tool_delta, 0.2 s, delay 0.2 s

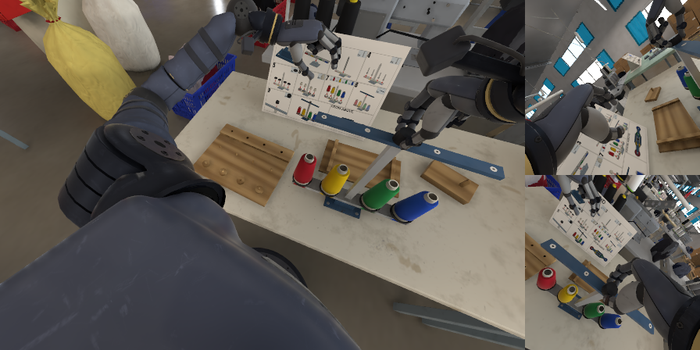R 255 252 225, 0 100 2, 30 -2 95, 22, tips 16 30 124, 23 67 125, 6 66 125, -10 43 56, -22 42 51. L 151 281 477, 60 79 -8, -78 61 13, 44, tips 15 -17 125, 24 -77 125, 6 -76 125, -10 -40 66, -22 -39 60. Base. Head 44 60. Camera 559, 0 87 50, 100 0 0

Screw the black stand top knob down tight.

R500500498499500506485t505537482i497479492m499481491r500500500l501499501 L500500500500500500501t500500500i500500500r500500500l500500500 B500500500 E499500
